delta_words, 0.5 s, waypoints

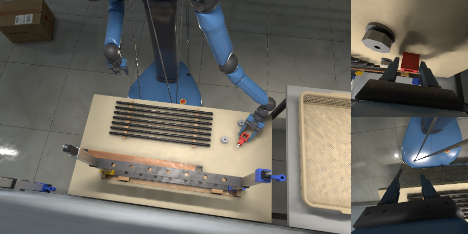R -331 1273 730, 1 100 7, 100 -1 -5, 54. L 373 1380 376, -42 71 -57, 81 0 -59, 54. Base. Camera 2010, -1 94 33, 100 2 0

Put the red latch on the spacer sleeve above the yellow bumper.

R right 0 L left 1 down 5 near 2 tipaway 0 close 40 B500500500
